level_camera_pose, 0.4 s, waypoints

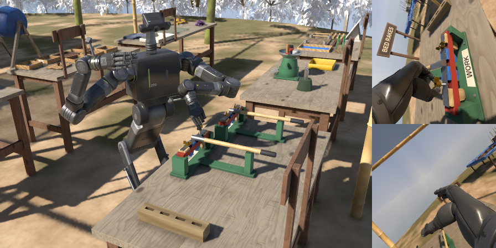R -241 361 1530, 96 1 29, 28 -28 -92, 96, tips 15 -12 123, 21 106 124, 4 106 125, -13 107 122, -28 104 102. L 55 781 1695, 40 91 1, -4 0 100, 5, tips 16 -32 124, 16 -58 125, 7 -45 63, -10 -43 56, -22 -42 51. Base. Camera 945, -1 41 91, 100 2 0
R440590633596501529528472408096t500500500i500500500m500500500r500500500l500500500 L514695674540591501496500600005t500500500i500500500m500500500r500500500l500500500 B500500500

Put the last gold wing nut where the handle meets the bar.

R440590632 L514698674540592501496501600000t501488496i502511496m500500501
